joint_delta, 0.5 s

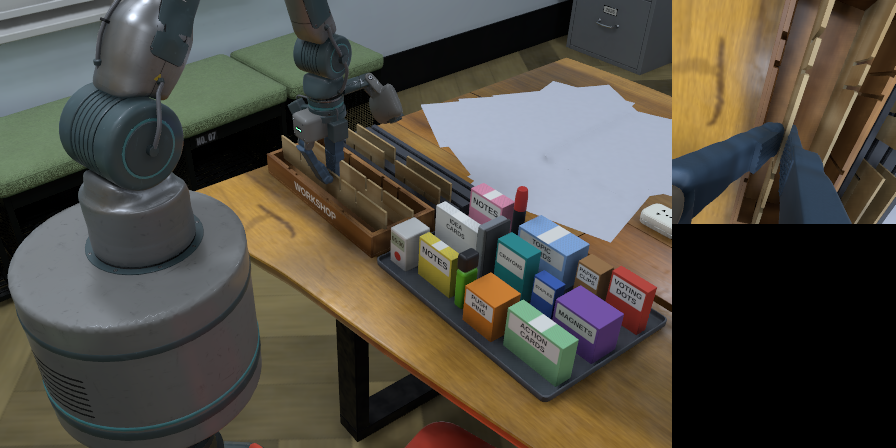R joints 6 31 130 -3 18 107, 436 -48 823, 1 -2 -100, 94 -35 2, 3. Torso joints 162. Base. Camera -513 -756 1556, 66 48 -58, 57 -82 -3

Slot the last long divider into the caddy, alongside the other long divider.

R499519499496483504497 B500500500
